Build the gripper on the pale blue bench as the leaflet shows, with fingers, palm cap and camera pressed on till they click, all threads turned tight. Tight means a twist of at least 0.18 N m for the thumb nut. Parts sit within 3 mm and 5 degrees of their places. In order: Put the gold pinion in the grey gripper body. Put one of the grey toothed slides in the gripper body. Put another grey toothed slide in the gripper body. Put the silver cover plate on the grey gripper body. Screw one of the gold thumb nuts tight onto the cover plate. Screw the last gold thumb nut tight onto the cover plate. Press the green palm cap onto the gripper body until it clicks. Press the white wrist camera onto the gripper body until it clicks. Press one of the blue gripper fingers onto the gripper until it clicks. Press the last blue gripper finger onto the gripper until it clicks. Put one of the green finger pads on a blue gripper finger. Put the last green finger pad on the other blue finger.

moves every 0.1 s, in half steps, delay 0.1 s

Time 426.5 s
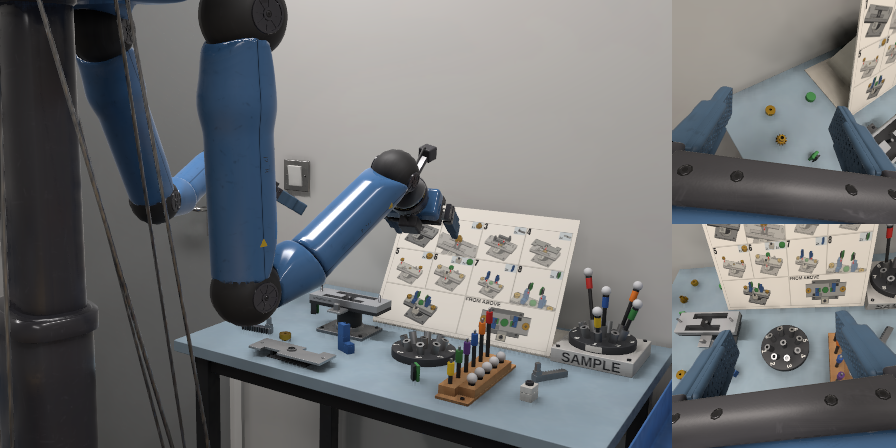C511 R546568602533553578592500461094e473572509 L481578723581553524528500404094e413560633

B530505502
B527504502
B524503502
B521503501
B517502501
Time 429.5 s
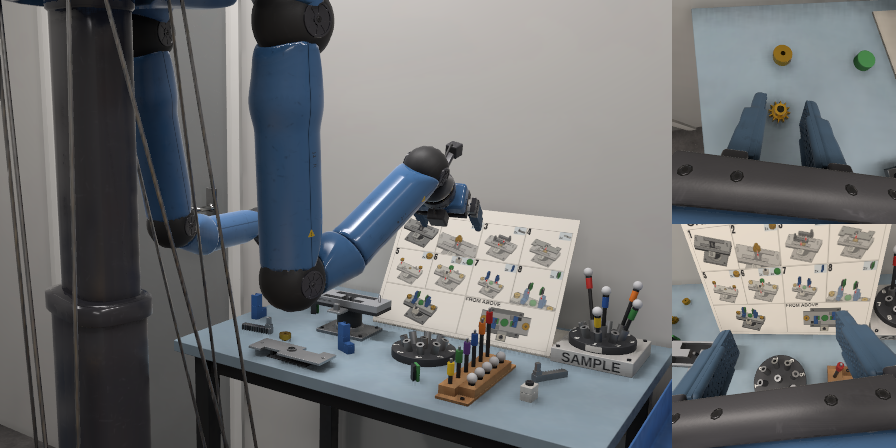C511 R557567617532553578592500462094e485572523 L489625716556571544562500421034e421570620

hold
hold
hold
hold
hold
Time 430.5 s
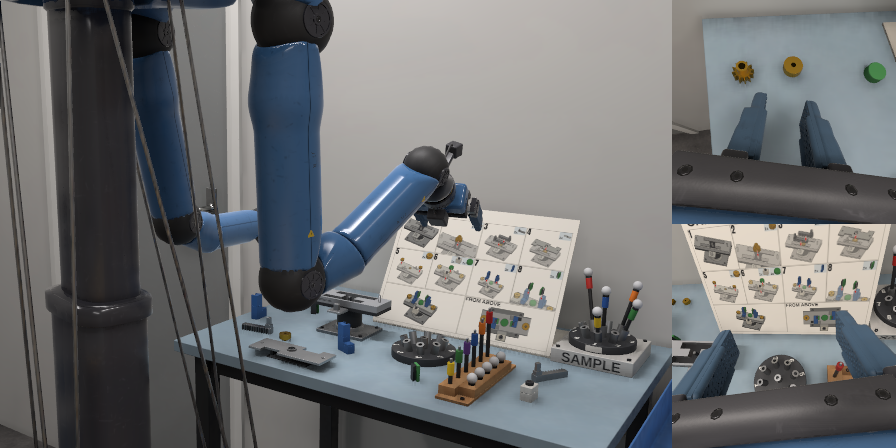C511 R557567617532553578592500462094e485572523 L490624725556569547564500423034e424568627

L512516585505490494500
L515530568505492494500
L513532542505494497500
L508528519
L503516505
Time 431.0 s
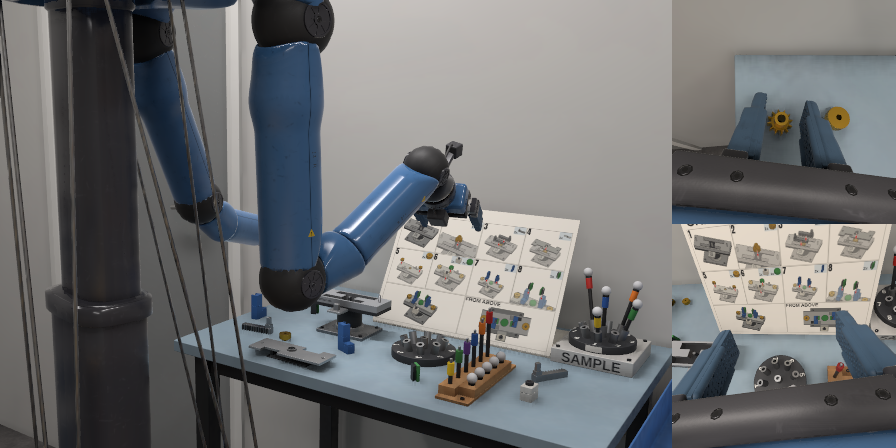C511 R557567617532553578592500462094e485572523 L493632741555564553569500428034e431561643

hold
hold
L500500500500498500472
hold
hold
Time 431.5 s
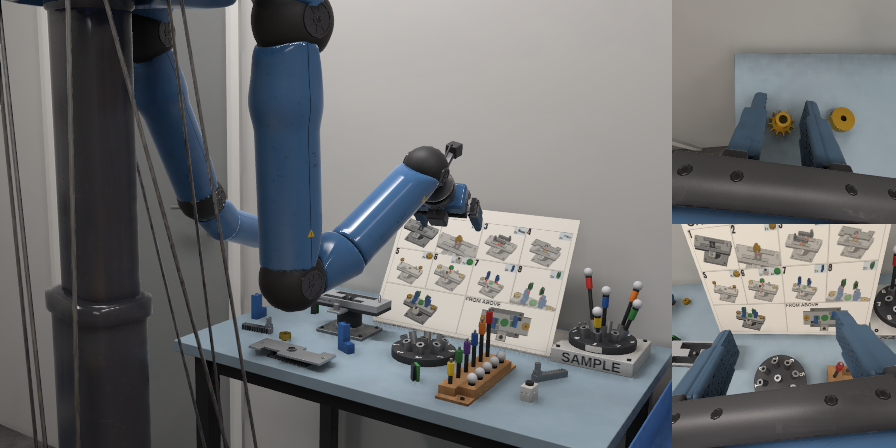C511 R557567617532553578592500462094e485572523 L494632741555564554570500428034e432561644

hold
hold
hold
hold
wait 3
L500476497500502500500
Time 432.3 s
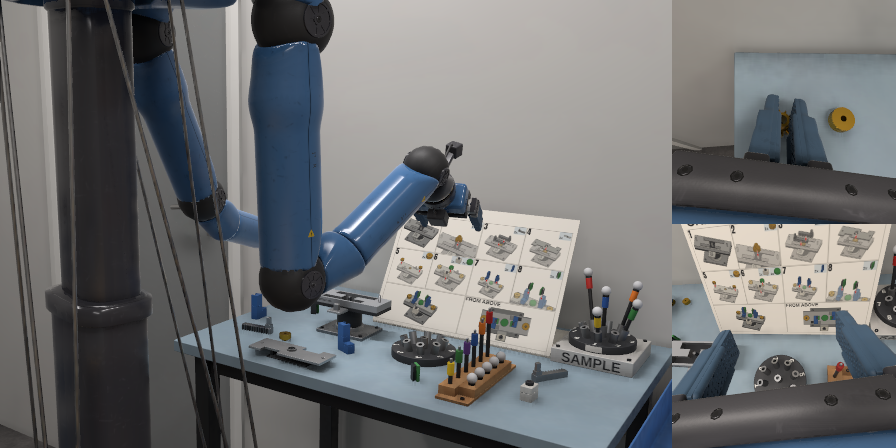C511 R557567617532553578592500462094e485572523 L494632741555564554570500428013e432561644

L504452492500504500500
L506436474500508500500
L511426450500512500500
L517430421500518500500
L524440399500522500500
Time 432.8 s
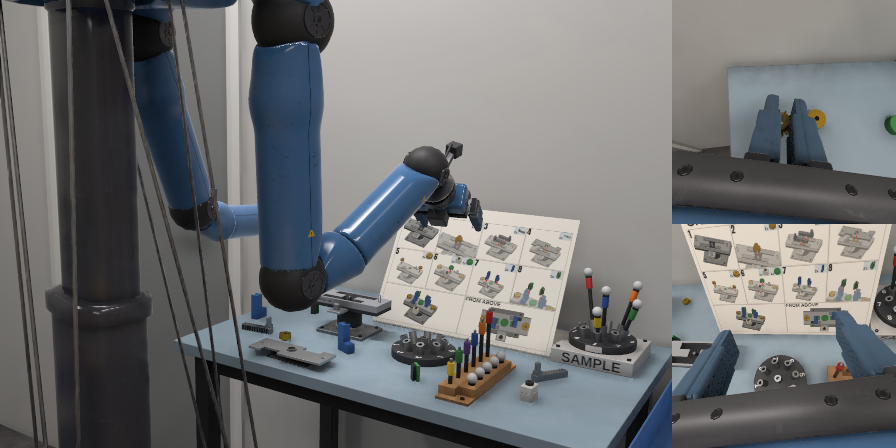C511 R557567617532553578592500462094e485572523 L496617733558564549564500424013e427567631

L526454385500526500500
L529466379499528498500
L529476376499528498500
L531480375499528498500
L529482373499528498500
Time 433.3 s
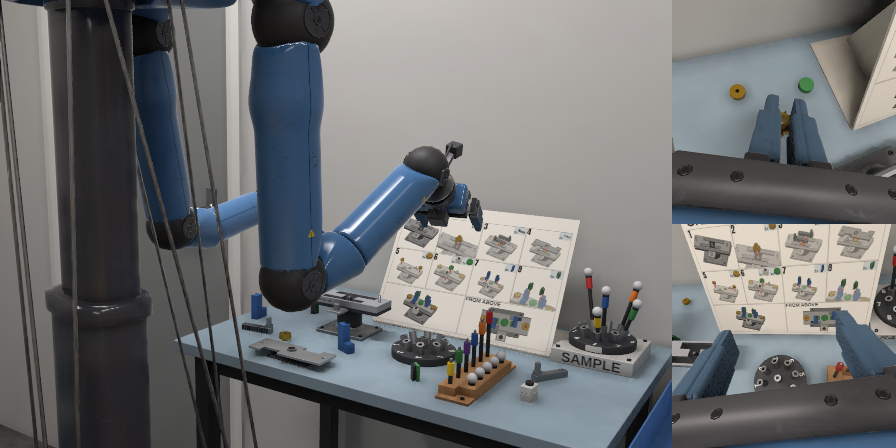C511 R557567617532553578592500462094e485572523 L503606701568565534544501410013e419571612

L528484374500528500500
L526490378500524500500
L524498386499520498500
L519516413499516498500
L512530442499512498500
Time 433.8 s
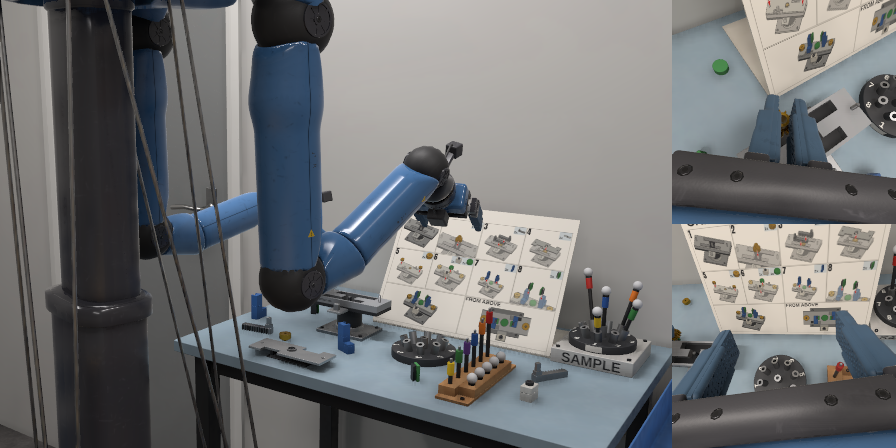C511 R557567617532553578592500462094e485572523 L510604669574565519524501403013e410572601

L508534470
L502530489
L499518498
hold
hold
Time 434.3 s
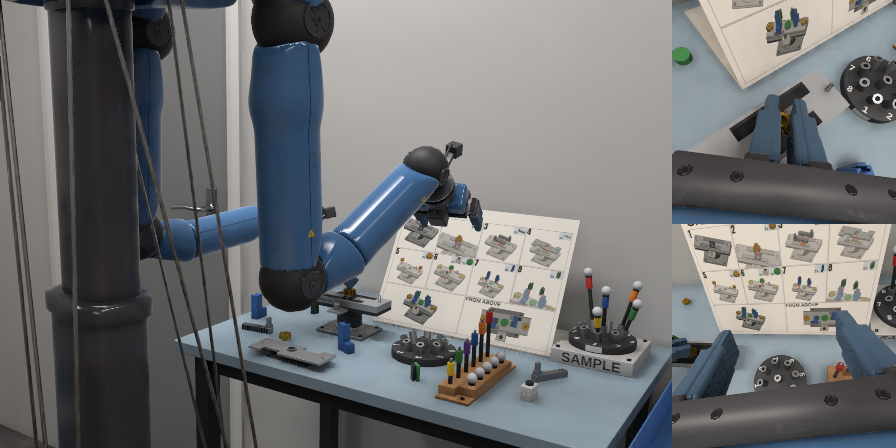C511 R557567617532553578592500462094e485572523 L511611663575564516521500402013e409572600

hold
L503502500
L504506502502500499500
L501508502
L500508500
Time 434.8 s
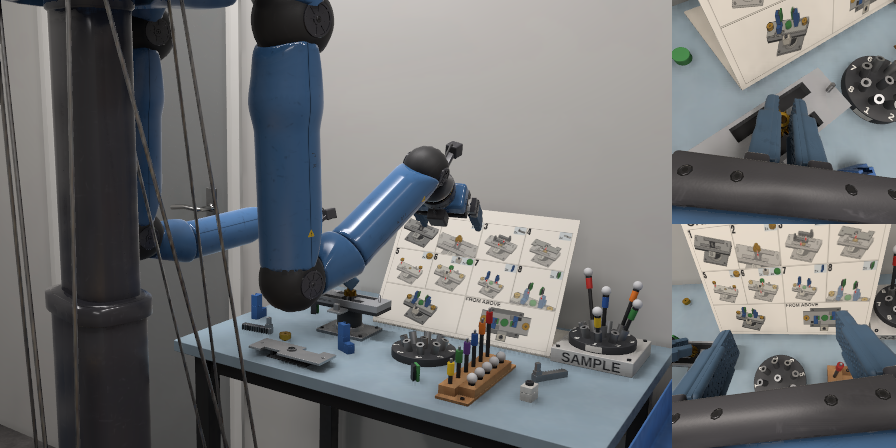C511 R557567617532553578592500462094e485572523 L512612664575564516521501402013e409572600

L499508498
L500510500
hold
L500500500
hold
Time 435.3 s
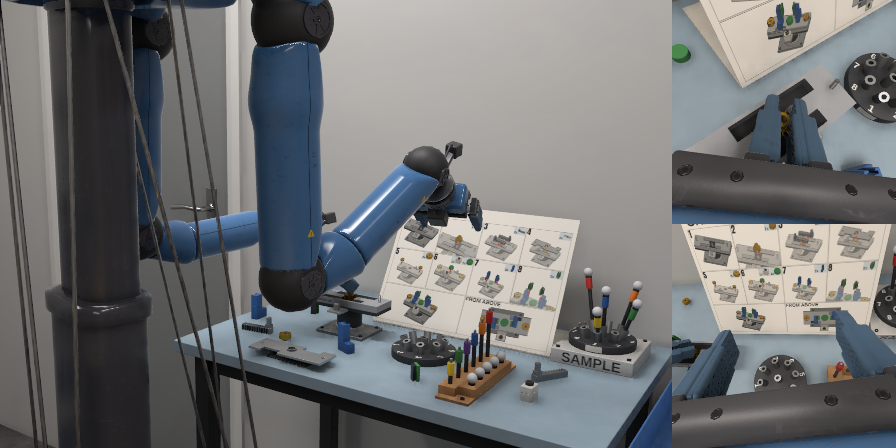C511 R557567617532553578592500462094e485572523 L512614664575564516521501402013e409572600

hold
L500504500
L500508500
L500510500
L500510500
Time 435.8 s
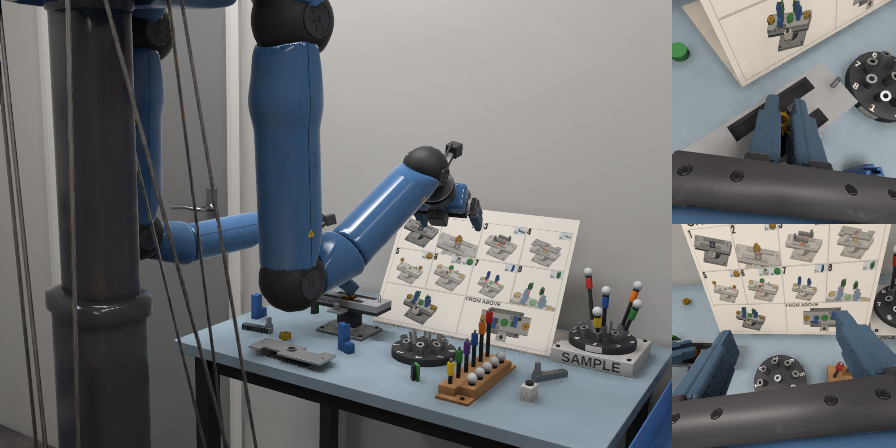C511 R557567617532553578592500462094e485572523 L512615664575564516521501402013e409572600

L500506500499498498500
hold
L500502500500500500500
hold
L500502500500500500513
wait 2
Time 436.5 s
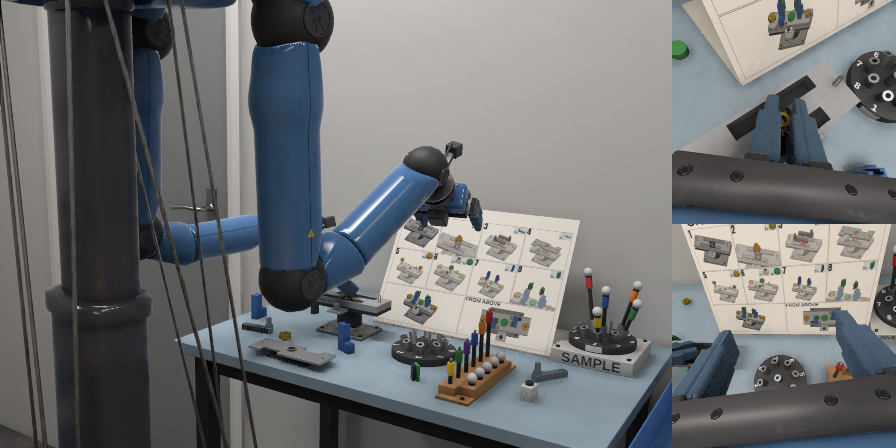C511 R557567617532553578592500462094e485572523 L512616664576563517521501402013e409572600

hold
hold
hold
hold
hold
R510492483496500491460 L488482497503502500500
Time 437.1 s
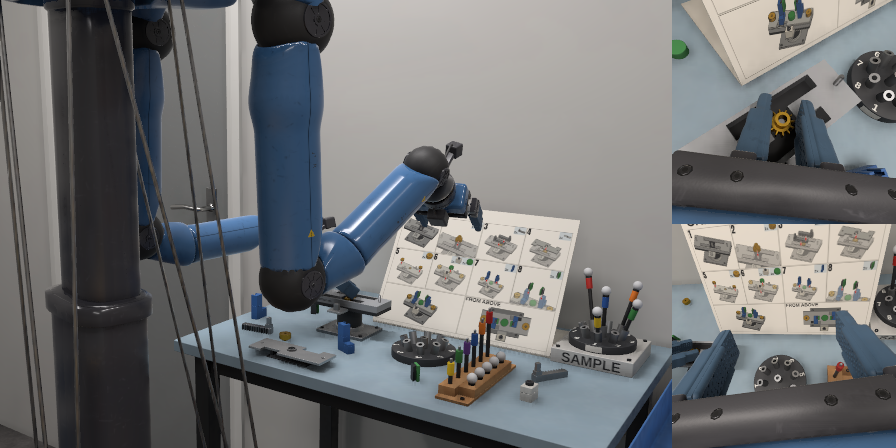C511 R557567617532553578592500462094e485572523 L512616664576563517521500402026e409572600

R523488466489496478460 L477468495511506502503
R545504460474488464460 L474472494530518508500
R568526461460480455500 L474480494549532514500
R579542466449470450460 L474486494560540518500
R579548470443462448462 L472492495566546524500
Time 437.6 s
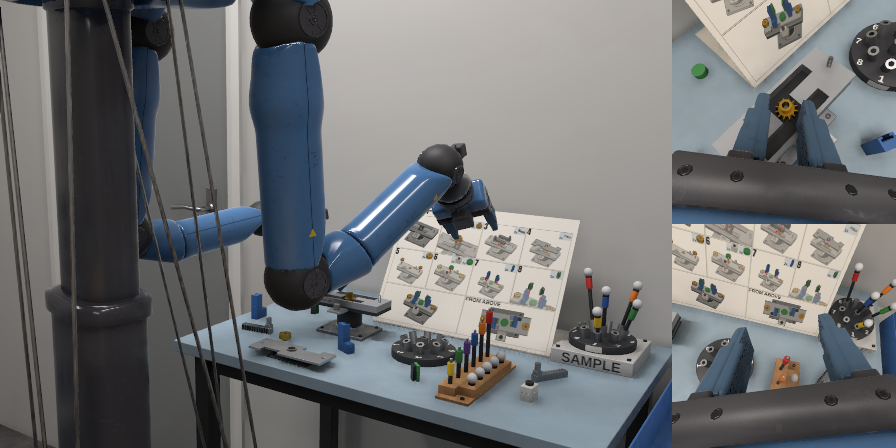C511 R572571608541561568589459483050e490572526 L505609662573564522498535406029e404571594

R573548472439456450500 L472496495569548527500
R565548471439452455500 L472498495567550528500
R556552472438448461500 L471500494565550529500
R550556477437444467500 L474498494564550531500
R544562479437440474500 L474500494563552533500
